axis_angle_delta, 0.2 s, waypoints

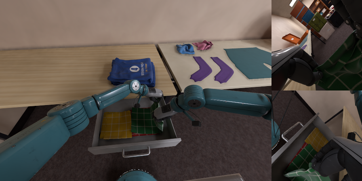R 383 -162 826, 10 -13 -99, 10 99 -12, 0, tips 14 46 121, 19 55 125, 4 54 124. L 520 -178 805, 13 -27 -95, -3 96 -28, 0, tips 16 -44 122, 19 -58 125, 4 -53 123. Base. Head -6 49. Camera 157 -8 1330, 66 -7 -75, -10 -99 0

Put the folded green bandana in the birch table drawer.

right position: 0.3 -0.7 -0.3; rotation: -0.59 -0.51 -0.62 1.3; thumb: 0.4 1.8 -0.9; index: 0.1 -1.7 -0.7; middle: 0.0 -0.7 -0.3
left position: 0.1 -1.2 -0.7; rotation: -0.88 -0.48 -0.01 2.2; thumb: 0.2 -1.9 -1.0; index: 0.1 1.9 -0.8; middle: 0.0 0.5 -0.2
base: 0.0 0.0 0.0
